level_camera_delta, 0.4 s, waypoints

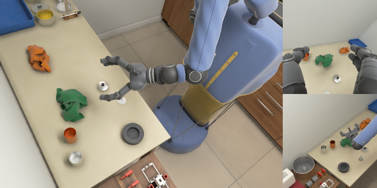R -18 748 524, -91 40 8, -3 -28 96, 127, tips 0 -76 177, 15 74 178, -15 74 178. Base. Camera 1113, 15 84 52, 99 -17 0

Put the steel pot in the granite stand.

R480547455505468485472t500511500i500481500m500481500 B500500500
